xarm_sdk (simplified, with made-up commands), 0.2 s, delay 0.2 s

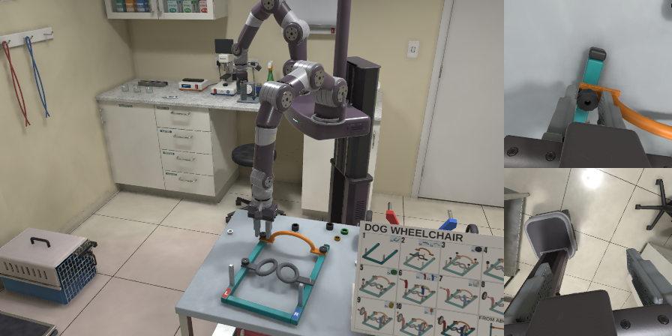R 279 -387 334, 0 0 -100, 0 -100 0, 94. L 368 384 46, 0 0 -100, -83 55 0, 30. Base. Camera 653 1548 898, -19 -88 -44, -97 22 -2
right.set_servo_cartesian([278.6, -386.7, 334.4, -180.0, 0.1, 0.0])
right.set_gripper_position(850)
left.set_servo_cartesian([368.4, 384.4, 45.6, 179.8, -0.1, -123.7])
left.set_gripper_position(275)
base.move(0.0, 0.0, 0.0)

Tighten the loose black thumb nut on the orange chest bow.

right.set_servo_cartesian([279.3, -386.3, 334.4, -180.0, 0.2, 0.0])
left.set_servo_cartesian([369.4, 384.8, 54.0, 180.0, -0.2, -133.0])
left.set_gripper_position(368)
